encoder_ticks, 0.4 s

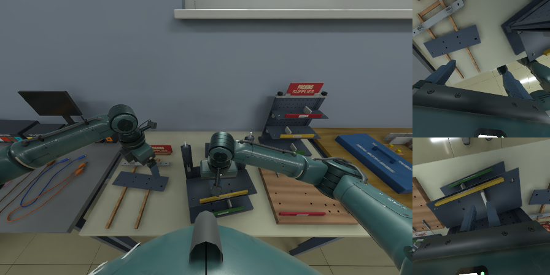R joints 58 22 -74 111 59 -100 -103, 379 -36 176, 7 2 -100, -7 100 1, 24. L joints 66 52 -70 113 77 -97 20, 418 219 225, 0 0 -100, -61 -79 0, 110. Torso joints 495. Base. Head 0 42. Camera 113 0 641, 74 0 -67, 0 -100 0
2705,2302,1205,3309,2716,905,871,24,2800,2636,1253,3332,2920,949,2278,110,495,0,0,2048,2047,2526

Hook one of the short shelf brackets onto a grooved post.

2653,2405,1269,3414,2664,907,1110,24,2800,2636,1253,3332,2920,949,2278,110,495,0,0,2048,2047,2526
